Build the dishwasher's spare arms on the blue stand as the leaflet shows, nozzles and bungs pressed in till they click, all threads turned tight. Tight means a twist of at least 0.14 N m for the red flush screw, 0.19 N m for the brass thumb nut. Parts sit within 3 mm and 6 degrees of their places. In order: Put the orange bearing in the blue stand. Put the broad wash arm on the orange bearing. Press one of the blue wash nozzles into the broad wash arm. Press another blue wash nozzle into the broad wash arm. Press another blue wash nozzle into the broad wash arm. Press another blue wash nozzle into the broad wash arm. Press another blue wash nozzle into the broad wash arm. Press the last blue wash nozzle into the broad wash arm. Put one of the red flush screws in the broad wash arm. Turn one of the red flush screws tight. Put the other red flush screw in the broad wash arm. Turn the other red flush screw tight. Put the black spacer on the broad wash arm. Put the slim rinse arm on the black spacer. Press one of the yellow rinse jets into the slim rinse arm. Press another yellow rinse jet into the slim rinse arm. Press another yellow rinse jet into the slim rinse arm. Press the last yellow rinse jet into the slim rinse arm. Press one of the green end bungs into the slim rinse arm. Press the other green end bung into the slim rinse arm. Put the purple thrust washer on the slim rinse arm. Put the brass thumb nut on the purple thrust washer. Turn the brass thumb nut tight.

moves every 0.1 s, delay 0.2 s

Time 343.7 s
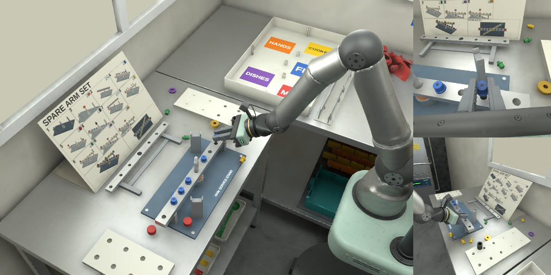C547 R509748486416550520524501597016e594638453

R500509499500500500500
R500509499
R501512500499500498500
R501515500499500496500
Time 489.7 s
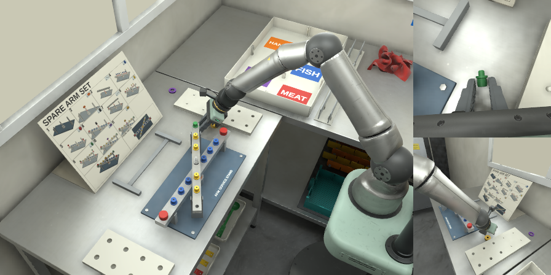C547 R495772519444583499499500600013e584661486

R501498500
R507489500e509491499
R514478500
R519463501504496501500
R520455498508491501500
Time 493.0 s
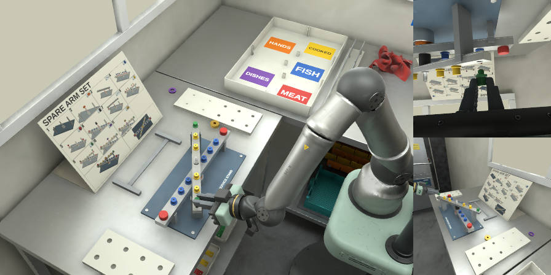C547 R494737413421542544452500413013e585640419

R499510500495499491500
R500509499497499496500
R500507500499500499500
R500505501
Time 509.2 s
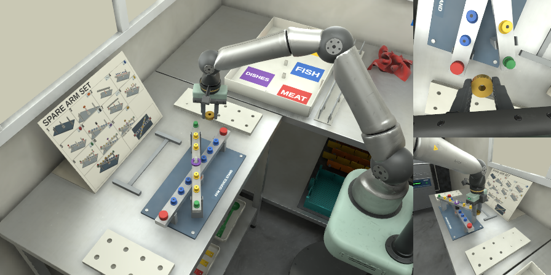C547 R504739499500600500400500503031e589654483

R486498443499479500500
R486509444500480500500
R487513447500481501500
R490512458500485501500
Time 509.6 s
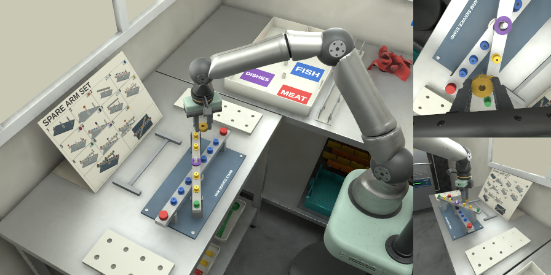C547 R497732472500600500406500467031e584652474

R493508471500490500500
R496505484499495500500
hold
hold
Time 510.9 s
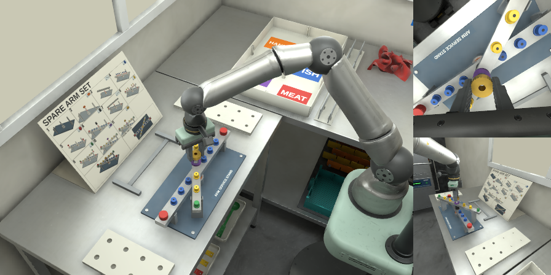C547 R493739454500600500414500448031e578654471

R500505500500522500500e498500497
R499501500500542500500e499495490
R499500500500550500500
R499500500501552500500
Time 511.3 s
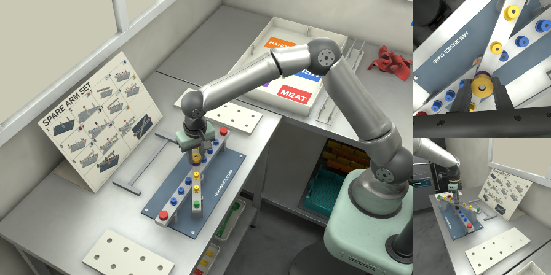C547 R493742454500600500408500461031e578655470

R499500500500552500500
R499500500500552500500
R499500500500552500500
R499500500500552500500
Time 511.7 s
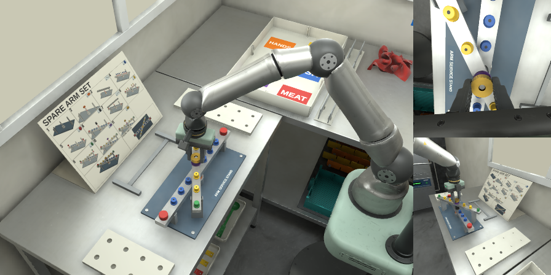C547 R493742454500600500407500537031e577651464

R499500500500552500500
R499500500500552500500e498497489
R499500500500552500500
R499500500500552500500
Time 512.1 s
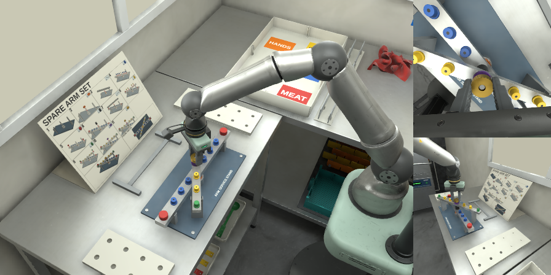C547 R493742455500600500461500592031e577649457

R499500500500552500500
R499500500500552500500
R499500500500553500500
R499500500500553500500
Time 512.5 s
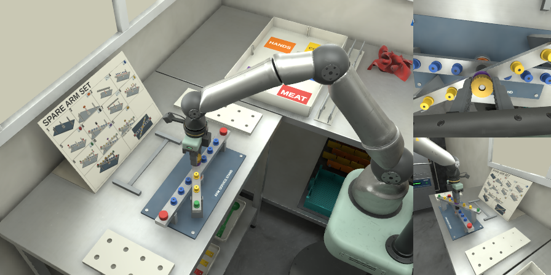C547 R493742455500600500539500592031e576648451

R499500500500552500500
R499500500500552500500
R499500500500552500500
R499500500500552500500
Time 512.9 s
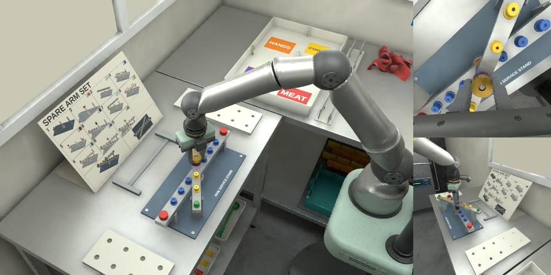C547 R493742455500600500593500536031e575647445

R499500500500552500500
R499500500500552500500
R499500500500552500500e498501491
R499500500500548500500
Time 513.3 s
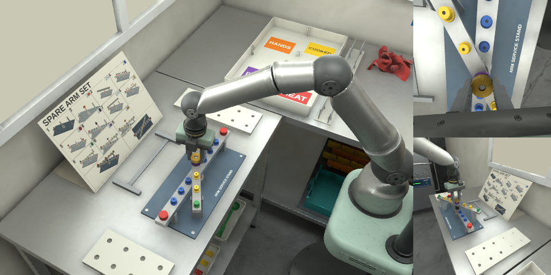C547 R493743455500600500591500458031e574647439

R499500500500530500500
hold
hold
R499500500500500501500
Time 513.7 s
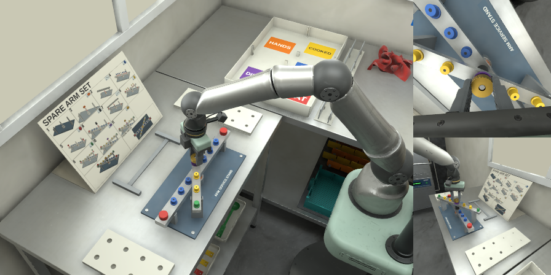C547 R494743455500600500547500412031e574647436

hold
hold
R499501500500499500510
hold
hold
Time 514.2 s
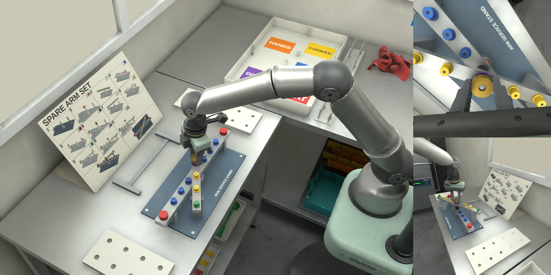C547 R494743455500600500545500411031e574647435

hold
R500499500500496500500
R500499500500478500500
R500500499500459500500
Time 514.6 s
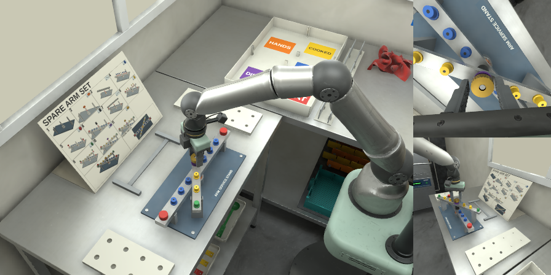C547 R493743455500600500547500412041e574647436

R500500500500450500500
R500500500500448500500
R500500500500449500500
R500500500500449500500
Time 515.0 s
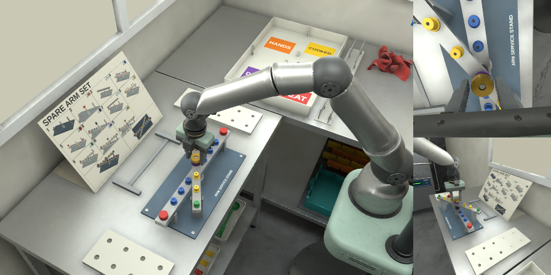C547 R493743454500600500589500455041e574647439

R500500500500448500500
R500500500500448500500
R500500500500449500500
R500500501500449500500
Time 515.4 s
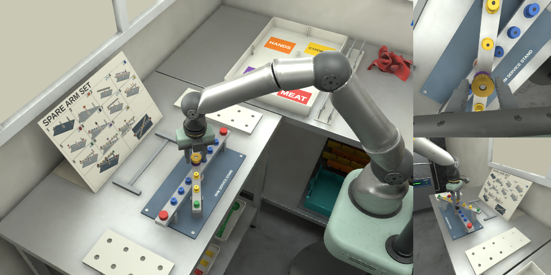C547 R493743454500600500595500532041e575647444

R500500500500448499500
R500500500500448499500
R500500500500449500500
R501500500500449500500e502504517
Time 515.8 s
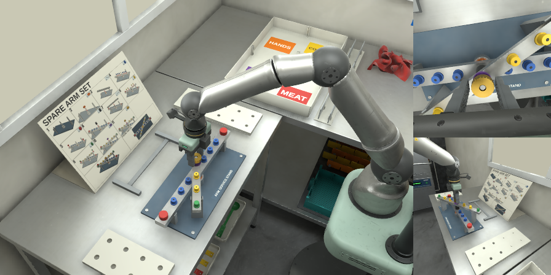C547 R493743454500600500544500590041e576648450

R500500500500448500500
R500500501500448500500
R500500500500449500500
R500501500500449500500
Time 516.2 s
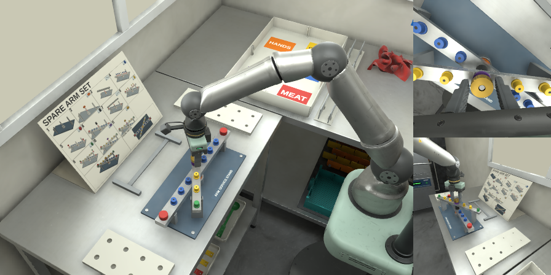C547 R493742455500600500467500594041e577649457

R500500500500448500500
R500500499500448500500
R500500500500448500500
R500500500500449500500
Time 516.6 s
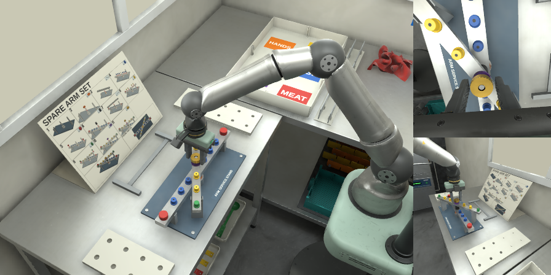C547 R493742454500600500410500543041e577651463

R500500500500449500500
R500501500500448500500
R500500500500448500500e500510518
R500500500500449500500
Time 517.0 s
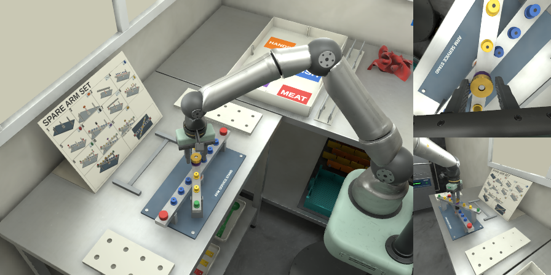C547 R493743454500600500406500466041e577654469

R500500501500449500500
R500500500500452500500
R500500499500470500500
R500500500500490500500
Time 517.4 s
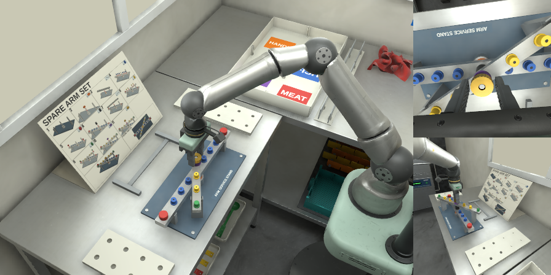C547 R493742455500600500457500410041e577658476

hold
R500501500500500500486
hold
R500500500
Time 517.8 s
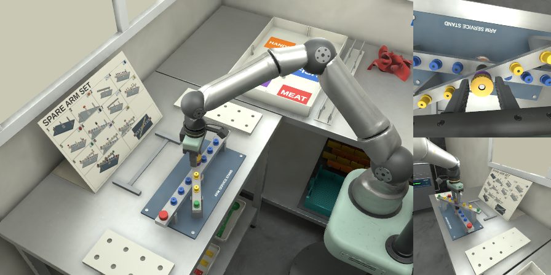C547 R493742455500600500474500403041e577660478

hold
R500500500500504500500
R500500500500523500494
R500500499500543500500
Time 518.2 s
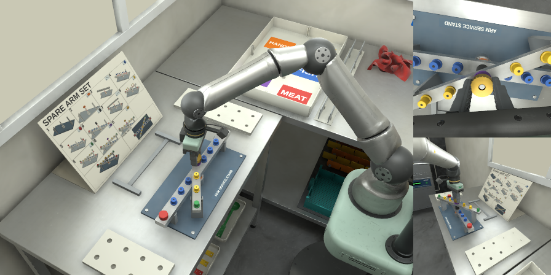C547 R493743455500600500473500404031e577660478

R500500499500552500500
R500500499500553500500
R500500499500553500500
R500500499500554500500e500493487
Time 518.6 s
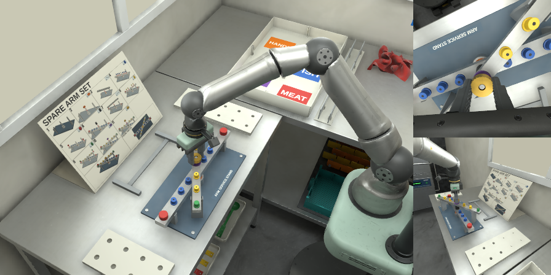C547 R493743455500600500421500439031e577656473

R499500499500554500500
R499500499500553500500
R499500499500553500500
R499500499500553500500
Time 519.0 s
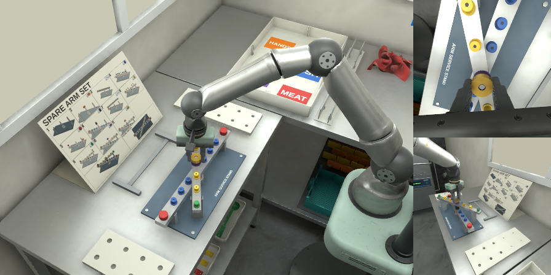C547 R493743455500600500401500516031e577653467

R499500499500554500500
R499500499500554500500
R499500499500553500500
R499500499500553500500
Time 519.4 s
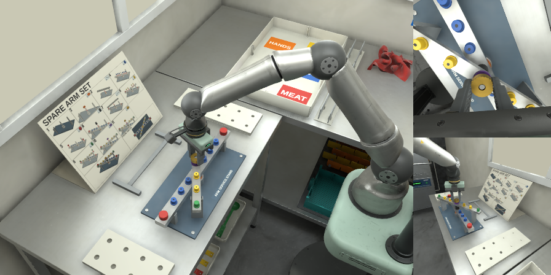C547 R494743455500600500444500583031e577650460

R498500499500553500500
R498500500500553500500
R498500500500553500500
R498500500500554500500e498499489
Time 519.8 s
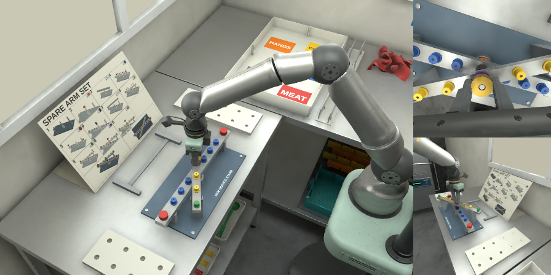C547 R494743454500600500522500598031e576648453

R499500500500554500500
R499500500500553500500
R499500500500553500500
R499500500500554500500
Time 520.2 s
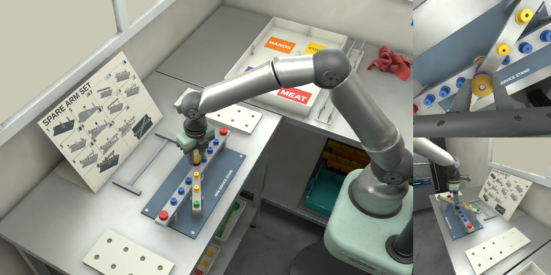C547 R494743454500600500586500551031e576647447

R499500500500554500500
R499500500500553500500
R499500500500553500500
R499500500500550500500
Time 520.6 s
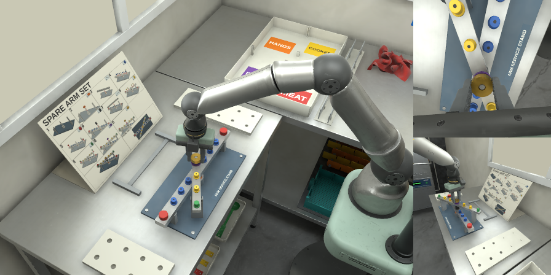C547 R493743454500600500596500472031e575647441

R500500500500531500500
hold
hold
R500500500500500500500
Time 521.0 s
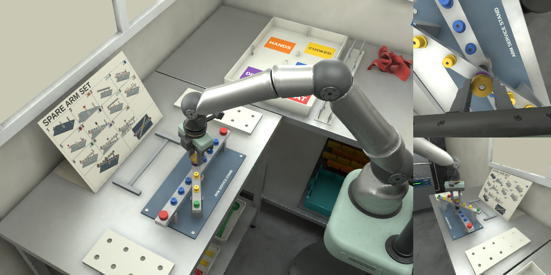C547 R493743454500600500565500424031e574647436

hold
R500500500500500500510
hold
R500500500500496500500
R500500500500477500500
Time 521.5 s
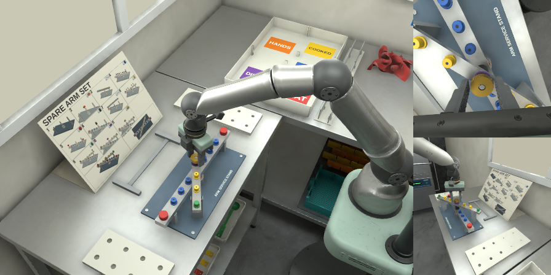C547 R493743454500600500565500424041e574647436

R500500501500457500500
R500500501500449500500
R500500500500447500500e503500517
R500500499500446500500
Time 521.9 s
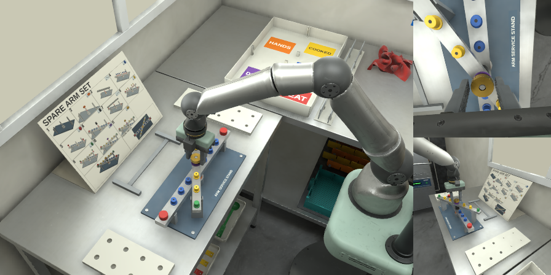C547 R493743455500600500591500459041e574647439

R500500500500447500500
R500500500500447500500
R500500500500447500500
R500500500500447500500
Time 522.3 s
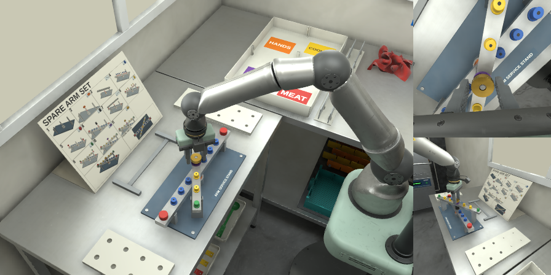C547 R493743454500600500592500538041e575647445

R500500500500446500500
R500500500500446500500
R500500500500447499500
R500500500500447499500
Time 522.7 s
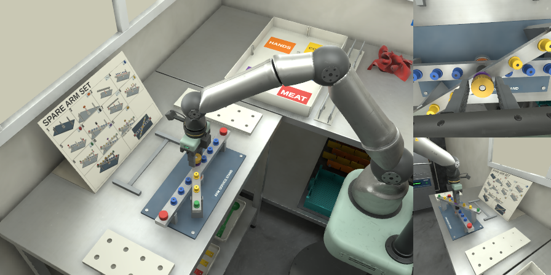C547 R493743455500600500535500594041e576648451

R500500500500447500500
R500500500500447501500
R500501500500447500500e501505517
R500501500500447500500
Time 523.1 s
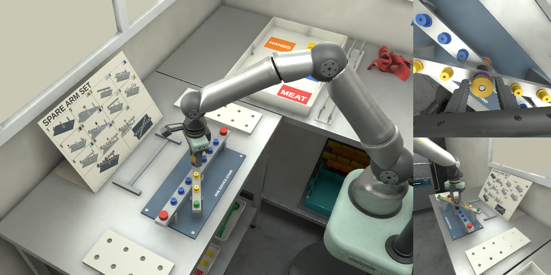C547 R493743454500600500456500590041e577649457

R500500500500447500500
R500500500500446500500
R500500500500447500500
R500500500500447500500
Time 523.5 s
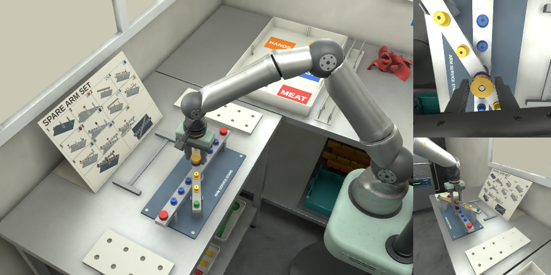C547 R493743454500600500404500529041e577652464

R500500500500447500500
R500500500500447500500e501510518
R500500500500446500500
R500500500500446500500
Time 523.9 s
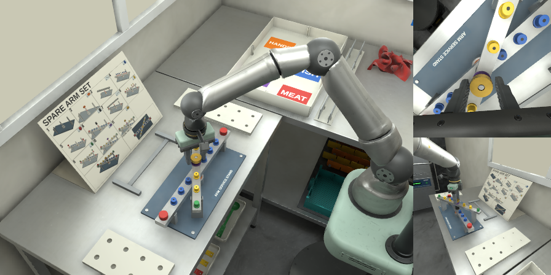C547 R493743455500600500413500451041e577655470

R500500500500451500500
R500500500500470500500
R500500500500490500500
hold
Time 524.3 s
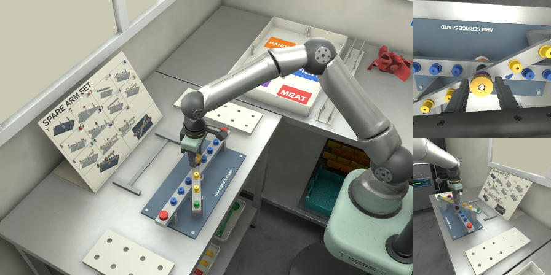C547 R493743455500600500470500405041e577659477

R500500500500500500486
hold
hold
hold
